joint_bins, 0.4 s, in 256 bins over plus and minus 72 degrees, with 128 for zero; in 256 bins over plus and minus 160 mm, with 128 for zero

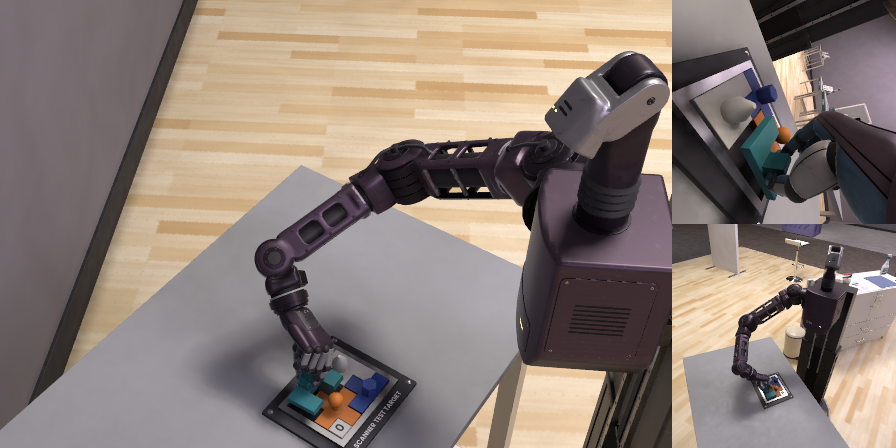R joints 53 37 -78 72 118 -74 -140, 430 -80 55, 14 47 -87, -87 48 12, 7, tips 14 25 104, 13 53 105, 6 38 53, -9 36 47, -18 35 43. Torso joints 796. Base. Camera 280 820 1282, 8 -72 -69, -99 -10 -1

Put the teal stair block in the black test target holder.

129 127 123 125 131 130 124 0 128 128 128 128 128 128 128 128 128 128 128 128 128 128 128 128 128 128 128
